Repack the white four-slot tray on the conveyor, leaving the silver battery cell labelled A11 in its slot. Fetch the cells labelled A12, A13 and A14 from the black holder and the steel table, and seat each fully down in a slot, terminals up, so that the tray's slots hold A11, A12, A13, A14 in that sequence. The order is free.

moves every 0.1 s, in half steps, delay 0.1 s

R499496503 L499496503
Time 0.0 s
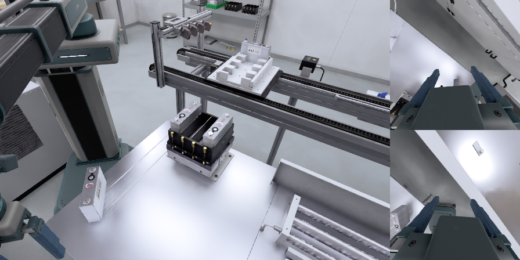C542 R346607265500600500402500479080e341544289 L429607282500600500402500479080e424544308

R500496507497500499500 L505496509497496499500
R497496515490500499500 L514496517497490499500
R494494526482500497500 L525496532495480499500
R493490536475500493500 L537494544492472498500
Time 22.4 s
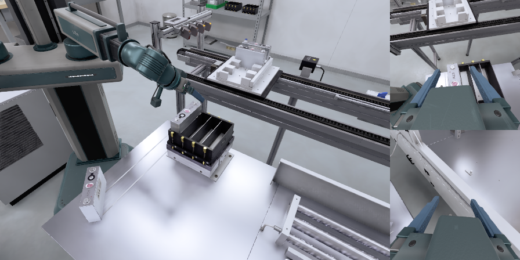C542 R340608296516571431402500478080e325563363 L495609414539572557582500443076e453563398

L481500488
L494500497498498501500
hold
hold
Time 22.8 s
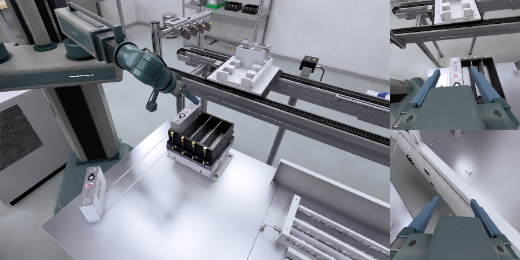C542 R340608296516571431402500478080e325563363 L493609412537573558584500446076e452563396

hold
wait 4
R499502503 L501502502
R499514503e500516500 L501514502e503516501
R498532501e501532497 L499530503e501532502
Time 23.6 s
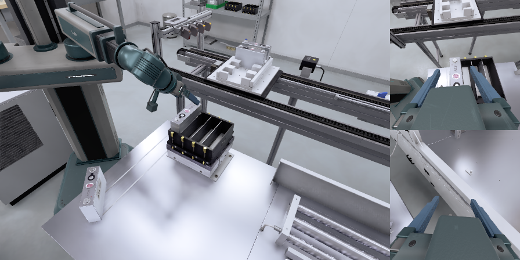C542 R340609296516571431402500478080e325565363 L493611413537573557584500446076e453565396

R500546500e501542495 L498546501e501542502
R500554500e500546493 L498554501e502546503
R498554501e501544495 L498554501e503544505
R498552501e500544496 L498552501e502544503
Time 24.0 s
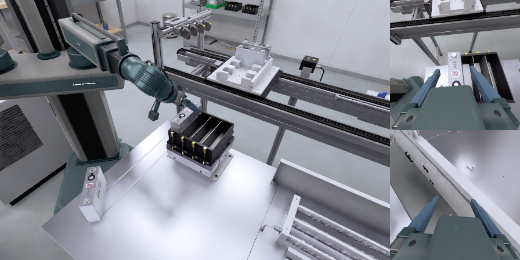C542 R340620295515572432402500478080e325575362 L493621413536574556584500446076e453575397

R499546503e500544500 L498546501e500544500
R499532503e500540507 L498532501e498540497
hold
R498500501
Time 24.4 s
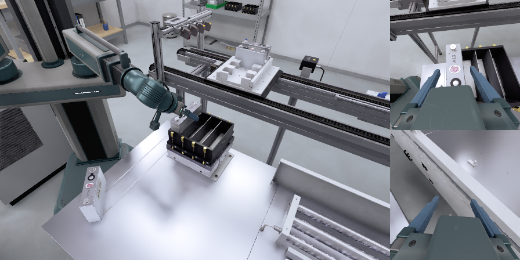C542 R340627296516571431402500478080e325582363 L493629412537573557584500446076e453582396

hold
L501498502
hold
L499498503500500500460
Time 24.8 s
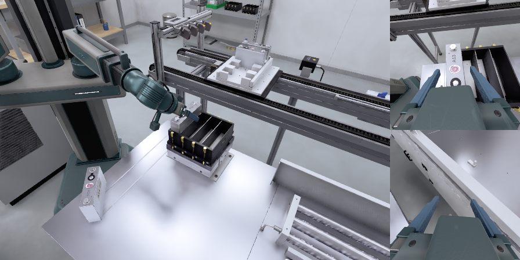C542 R340627296516571431402500478080e325582363 L493628413537573557584500446076e453582396

L500498504500500500460
L503498505500498500460
hold
hold
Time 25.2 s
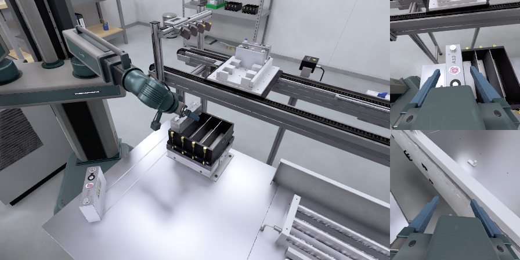C542 R340627296516571431402500478080e325582363 L494628413536573558585500447066e454582396

L499498503500500500460
L499498503500500500460
L498498501500500500460
hold
